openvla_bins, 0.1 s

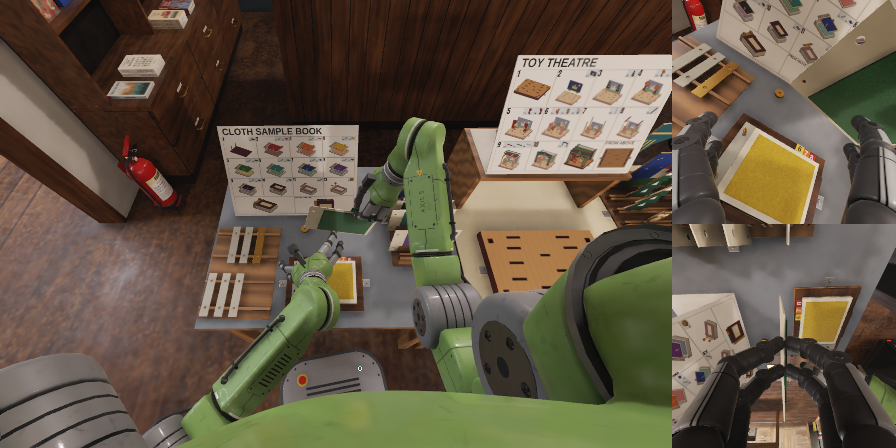R 72 -32 725, -34 48 81, 1 86 -50, 0, tips 18 -6 146, 18 7 145, -18 6 146, -18 -6 146. L -67 80 755, -11 -30 95, 86 -50 -6, 126, tips 18 81 143, 18 -81 143, -18 -81 143, -18 80 143. Base. Head -10 60. Camera 1639, 0 -50 -87

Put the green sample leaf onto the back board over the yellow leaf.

128 128 128 128 128 128 0 128 128 128 128 128 128 128 128 128 128 128 128 132 123 125 146 137 117 255 128 128 128 128 128 128 128 128 128 128 128 128 128 128 128 128 128
